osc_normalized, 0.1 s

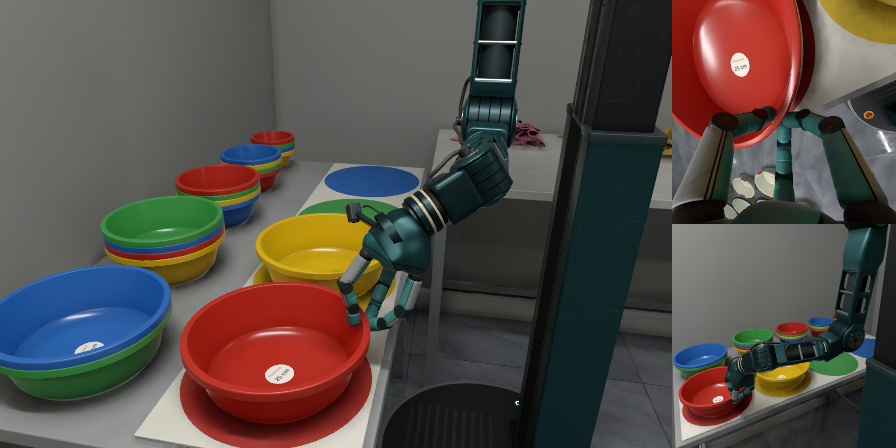R 226 376 76, 31 17 -94, -83 -44 -35, 6, tips 0 -20 152, 6 4 149, -7 4 150. Base. Camera 119 992 495, 22 -89 -40, -97 -24 -1

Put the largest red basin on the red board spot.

[0.000, 0.000, 0.000, 0.000, 0.000, 0.000, 0.61, 0.000, -0.007, 0.002, 0.011, 0.007, 0.003, -0.013, 0.007, 0.004, 0.000, 0.000, 0.000]
